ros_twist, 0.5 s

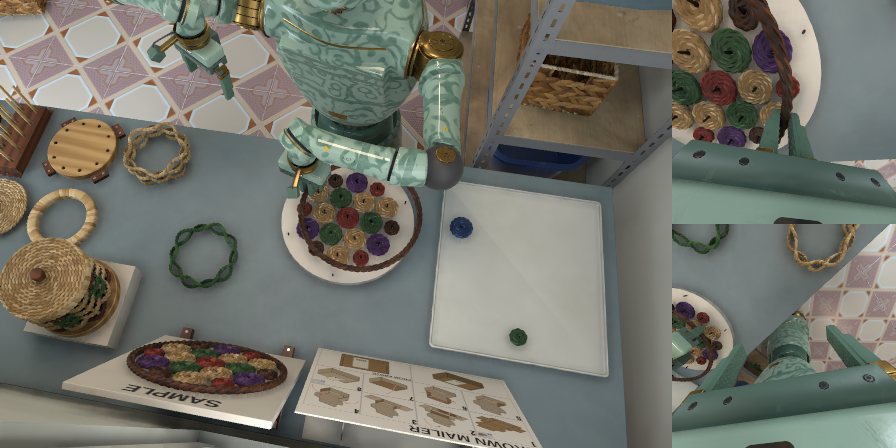R 397 -210 281, 1 0 -100, -33 -94 0, 110. L 481 50 89, 1 1 -100, -9 -100 -1, 13. Base. Camera 965 332 1140, -37 -16 -92, -37 93 -1

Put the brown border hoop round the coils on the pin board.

right_twist: {linear: {x: 0.000, y: 0.000, z: 0.000}, angular: {x: 0.00, y: 0.00, z: 0.00}}
right_gripper: {position: 0.110}
left_twist: {linear: {x: -0.004, y: -0.049, z: -0.045}, angular: {x: 0.01, y: 0.01, z: -0.02}}
left_gripper: {position: 0.000}
cmd_vel: {linear: {x: 0.000, y: 0.000}, angular: {z: 0.000}}
